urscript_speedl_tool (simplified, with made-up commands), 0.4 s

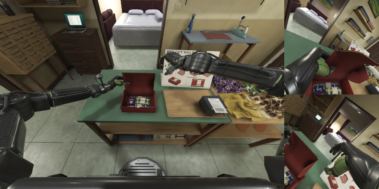R 125 311 474, -18 89 43, -33 -46 82, 55, tips 15 12 124, 24 82 125, 6 82 125, -10 40 66, -22 40 59. L -95 440 501, 96 27 10, 10 2 -100, 3, tips 14 -40 123, 23 -58 124, 4 -58 123, -11 -43 56, -22 -42 50. Base. Head 0 49. Camera 1401, 0 75 66, 100 0 0

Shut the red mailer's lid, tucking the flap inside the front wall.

right: speedl(in_tool([0.072, 0.085, -0.019, -0.02, -0.34, 0.61]), a=5)
right: rq_move(110)
right: set_thumb([0.000, 0.000, 0.000])
right: set_index([0.000, 0.000, 0.000])
right: set_middle([0.000, 0.000, 0.000])
right: set_ring([0.000, 0.000, 0.000])
right: set_little([0.000, 0.000, 0.000])
left: speedl(in_tool([-0.001, -0.001, -0.001, 0.00, 0.00, 0.00]), a=5)
left: rq_move(255)
left: set_thumb([0.000, 0.000, 0.000])
left: set_index([0.000, 0.000, 0.000])
left: set_middle([0.000, 0.000, 0.000])
left: set_ring([0.000, 0.000, 0.000])
left: set_little([0.000, 0.000, 0.000])
set_base([0.000, 0.000, 0.000])
set_head([0.00, 0.00])
